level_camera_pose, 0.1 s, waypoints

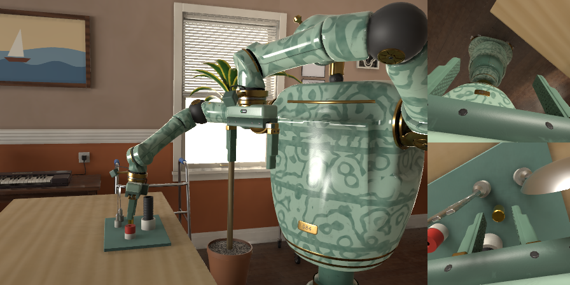R -284 381 1228, -15 99 -1, -6 0 100, 40. L 83 116 784, 0 100 0, -64 0 77, 110. Base. Camera 432, 0 10 99, 100 -2 0
R429595557485599499494500600040 L521529446500600500436500577110 B500500500

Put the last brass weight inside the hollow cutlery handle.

R429597557485599499494500600040 B499500500
